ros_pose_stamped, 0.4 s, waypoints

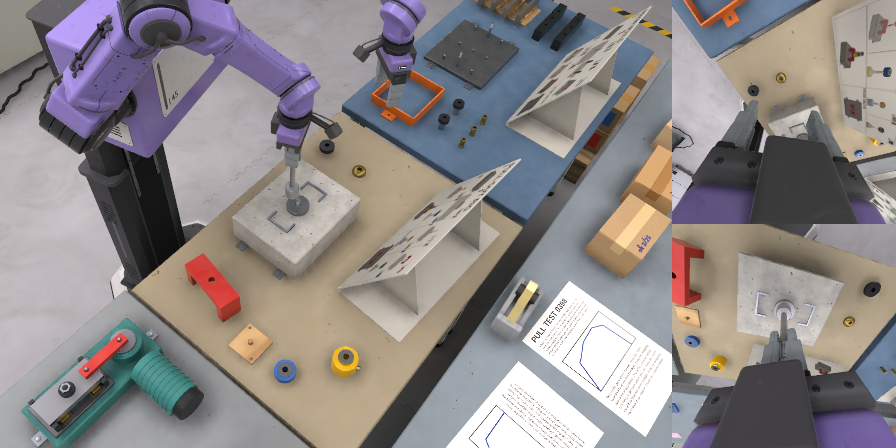R 365 11 235, 0 0 -100, -17 99 0, 11. L 484 260 283, 0 0 -100, 64 -77 0, 70. Base. Camera 716 -770 1237, -16 54 -82, 91 40 8
right_pose: {position: {x: 0.3647, y: 0.0107, z: 0.2351}, orientation: {x: -0.084, y: 0.996, z: 0.001, w: 0.000}}
right_gripper: {position: 0.0112}
left_pose: {position: {x: 0.4835, y: 0.2600, z: 0.2829}, orientation: {x: -0.940, y: -0.342, z: -0.001, w: 0.000}}
left_gripper: {position: 0.0703}
base: {forward: 0.0000, left: 0.0000, turn_left: 0.000}

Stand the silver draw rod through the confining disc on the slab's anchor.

right_pose: {position: {x: 0.3803, y: 0.0132, z: 0.2239}, orientation: {x: -0.084, y: 0.996, z: 0.001, w: 0.001}}
right_gripper: {position: 0.0000}
left_pose: {position: {x: 0.4842, y: 0.2600, z: 0.2825}, orientation: {x: -0.940, y: -0.342, z: 0.000, w: 0.000}}
